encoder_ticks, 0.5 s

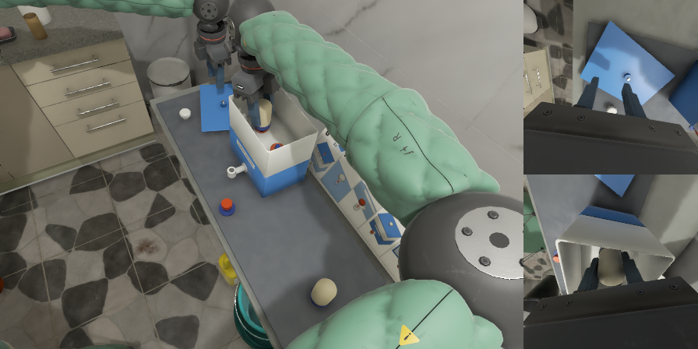R joints 108 9 -105 85 -76 89 -27, 791 131 148, 3 -17 -98, 99 16 0, 38. L joints 103 52 -105 94 97 -84 26, 836 357 86, 0 0 -100, -26 -97 0, 42. Torso joints 445. Camera 410 -225 664, 42 38 -82, 72 -69 5
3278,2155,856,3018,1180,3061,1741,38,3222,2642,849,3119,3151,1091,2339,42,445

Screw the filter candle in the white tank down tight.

3274,2160,860,3021,1181,3055,1740,49,3222,2642,849,3119,3151,1091,2339,42,445
